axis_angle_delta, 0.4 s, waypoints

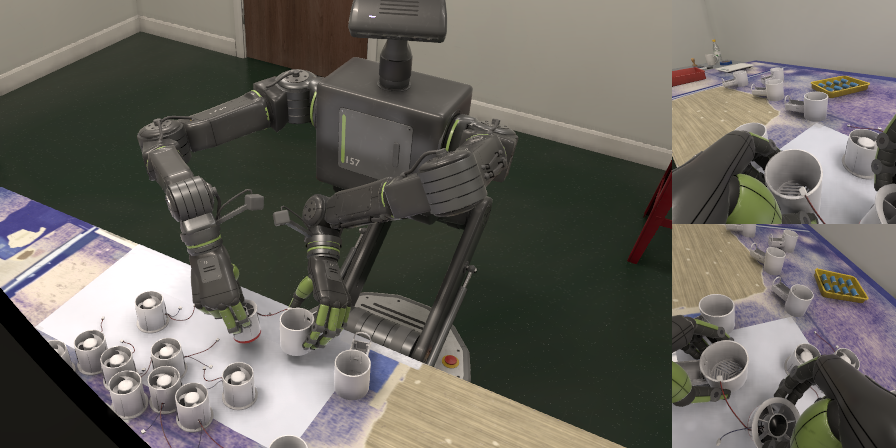R 526 -36 83, -32 9 -94, 76 62 -19, 40, tips 13 14 125, 23 68 125, 6 68 124, -10 43 55, -22 42 51. L 483 62 46, 56 -16 -82, -46 -87 -15, 49, tips 27 -11 125, 23 -78 126, 4 -74 126, -12 -61 121, -28 -67 109. Camera 1228 526 941, -71 -38 -60, -49 87 2

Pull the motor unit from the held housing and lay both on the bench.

right position: -0.8 -1.0 -1.2; rotation: -0.93 -0.37 0.07 6.3; gripper: 2.4; thumb: 0.5 3.9 -1.1; index: -0.2 -1.6 -0.5; middle: -0.1 -1.4 -0.5; ring: 0.0 0.0 0.0; little: 0.0 0.0 0.1
left position: -0.1 0.1 -1.4; rotation: 0.52 0.85 -0.01 1.7; gripper: 3.5; thumb: -0.2 -5.7 -2.3; index: -0.3 3.4 -1.1; middle: 0.1 2.0 -0.7; ring: 0.0 0.2 -0.1; little: 0.0 0.0 0.0
